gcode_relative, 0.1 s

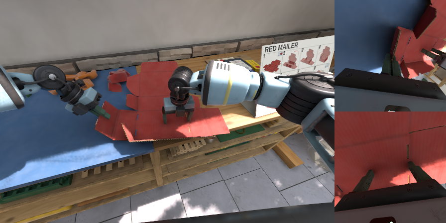R 550 -79 15, 2 0 -100, 5 -100 0, 96. L 552 213 65, -1 -47 -88, -1 -88 47, 2. Base. Head -5 49. Camera 212 -7 460, 66 -6 -75, -8 -100 0

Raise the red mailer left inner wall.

T1 G91 G1 X0.0 Y0.0 Z0.0 A0.0 B0.0 C0.0 S96.5
T2 G91 G1 X0.0 Y0.0 Z0.0 A0.0 B0.0 C0.0 S0.1
